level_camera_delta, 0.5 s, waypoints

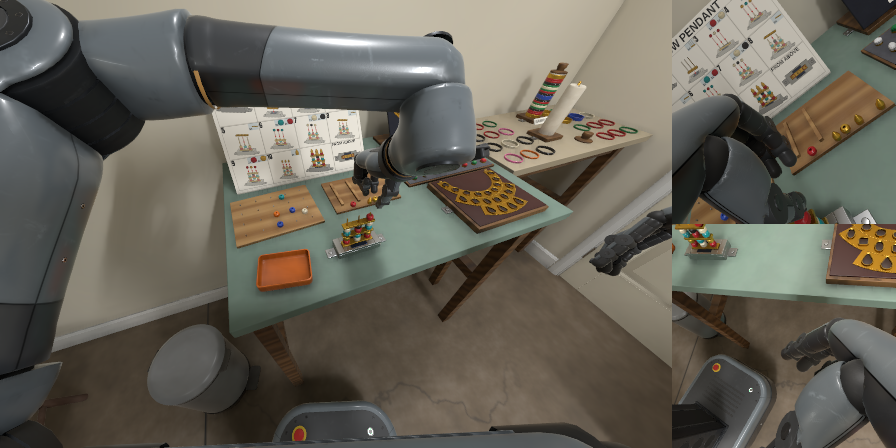R 426 254 150, -44 65 -62, -28 56 78, 96, tips 17 -13 122, 29 106 123, 6 107 125, -18 107 121. L 80 288 360, -3 99 11, 35 12 -93, 24, tips 17 -27 123, 25 -67 124, 6 -67 124, -13 -40 66. Base. Head -2 46. Camera 1268, 0 72 69, 100 0 0

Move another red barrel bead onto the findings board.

R500500500500500500500 L494533479499500501501t500499500i500500500m500500500r500500500
